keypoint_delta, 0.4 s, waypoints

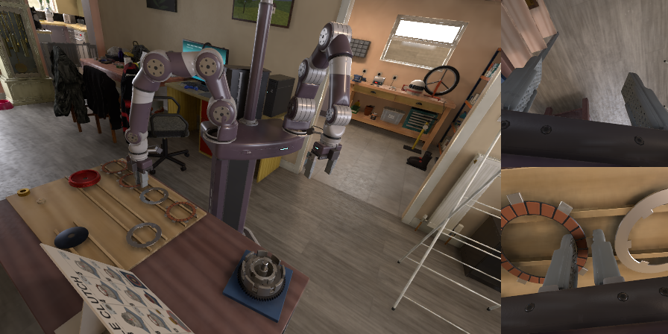R -376 630 811, 0 100 -2, 88 -1 -47, 21. L 323 426 739, 0 100 0, 89 0 46, 94. Base. Camera 665, 8 51 86, 99 -15 0

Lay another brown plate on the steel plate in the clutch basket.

R520445485519500491482501510 L501500500 B500500500
